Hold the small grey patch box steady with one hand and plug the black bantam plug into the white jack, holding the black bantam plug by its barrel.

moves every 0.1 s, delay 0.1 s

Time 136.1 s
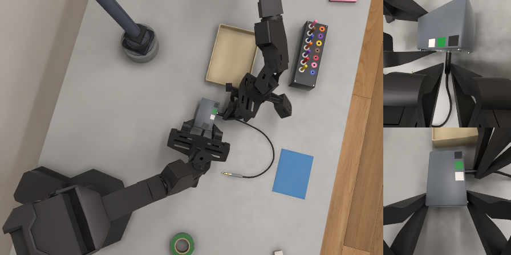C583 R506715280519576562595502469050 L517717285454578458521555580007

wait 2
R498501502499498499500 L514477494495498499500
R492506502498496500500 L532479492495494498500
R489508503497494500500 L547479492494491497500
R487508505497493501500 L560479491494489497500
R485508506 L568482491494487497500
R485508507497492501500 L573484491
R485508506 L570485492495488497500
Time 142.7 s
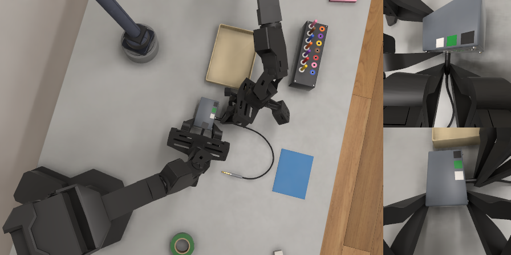C583 R506715280520576562595501469050 L515717281452577459522556580007

R494504500499497501500 L517478492494496499500
R494503501499497501500 L520478492
R497499501500498500500 L512478493494498499500
R501496500501500500500 L503478494495499500500
R502495500 L501478494
L501478494495500500500
R502495501501500499500
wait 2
R502495501501500499511 L501478495495500500510
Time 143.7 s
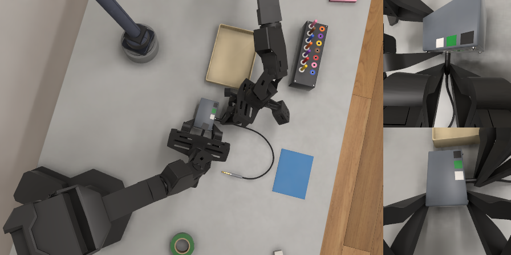C583 R505715280519576562595502469050 L515717281452577458522557579007

hold
hold
hold
L501478496
R501491497 L504472498
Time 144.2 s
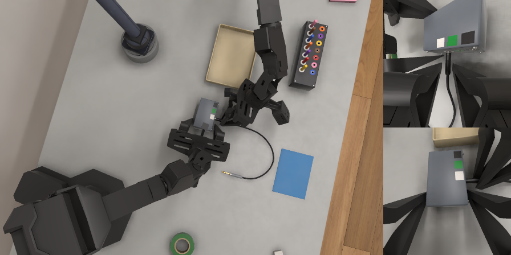C583 R505715280518576563595502469061 L515717281452577458522557579017

R499487493500501499500 L507465501
R497479487 L512456505
R497470482501501498506 L518448509495500499540
R497460479 L524443513495499498540
R498453477501501497500 L526439515496499499540
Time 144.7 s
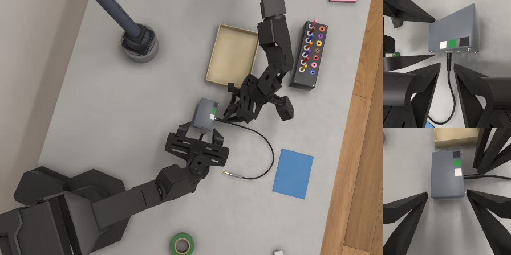C583 R504709275518576563595503469066 L518710285451577458522557579030

R498453477 L524438515496499499536
R499457480 L520440514
R501463484 L515445509495499499500
R503469488 L511452505494499499500
R504477493 L507461502
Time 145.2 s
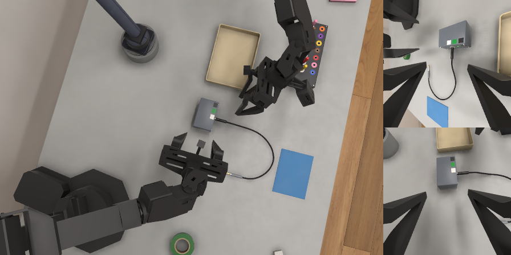C583 R502697268518576562595503468066 L524697289452577458522557579066

L505469500
R505487499
hold
hold
hold
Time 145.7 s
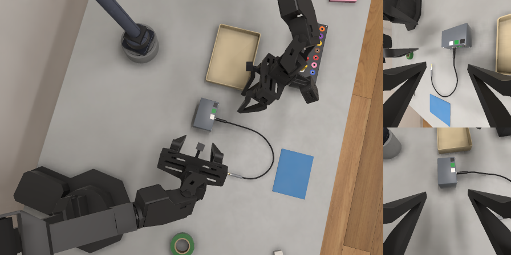C583 R501695267518576562595503469066 L525694290452576457522558578066

hold
hold
hold
hold
hold
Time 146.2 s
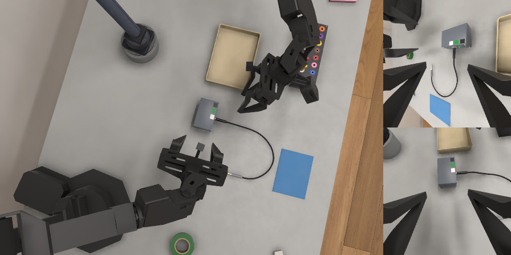C583 R501695267518576562595503469066 L525694290452576457522558578066

done
